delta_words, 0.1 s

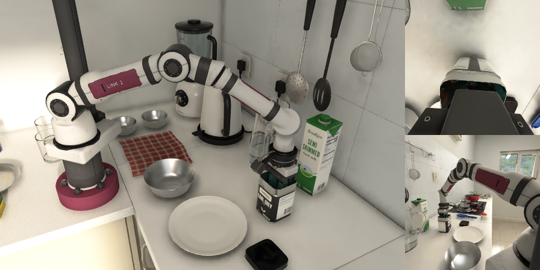R 192 586 632, 0 100 0, 50 0 -87, 21. Camera 618, 0 51 86, 100 0 0

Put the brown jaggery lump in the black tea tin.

R down 11 tipaway 0 close 2
